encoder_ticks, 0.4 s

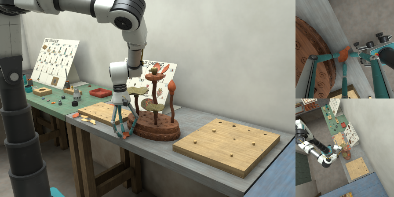R joints 78 57 -124 103 -113 50 110, 367 -288 14, 2 -3 -100, -60 80 -3, 40, tips 0 -26 199, 23 13 200, -23 13 199. Torso joints 487. Base. Camera -303 -1208 543, 63 71 -31, 74 -68 -4
2933,2697,635,3217,761,2618,3301,40,0,-26,199,23,13,200,-23,13,199,487,0,0,2048

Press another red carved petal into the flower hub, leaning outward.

2933,2697,635,3216,761,2618,3301,31,0,-22,199,19,10,200,-19,11,199,487,0,0,2048
